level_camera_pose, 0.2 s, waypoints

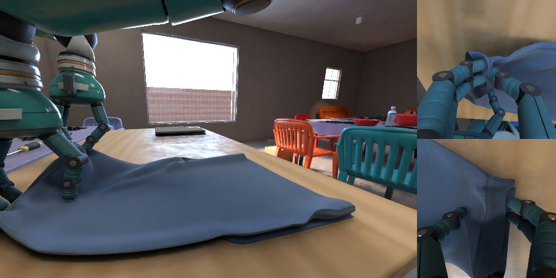R -250 122 197, 2 100 1, -98 2 -21, 58, tips 0 -38 145, 12 37 146, -12 37 146. L -267 77 303, 4 98 -18, 94 3 35, 0, tips 0 8 144, 12 -9 146, -12 -7 145. Base. Head -3 11. Camera 150, 0 20 98, 100 0 0
R437531299502600501402502479058t500500500i500500500m500500500 L433519326504598482594503535000t500500500i500500500m500500500 B500500500 E500500

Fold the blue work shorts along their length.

R438532299501600500402501478059t500499500i500501500m500501500 Lt500479489i500517491m500516492
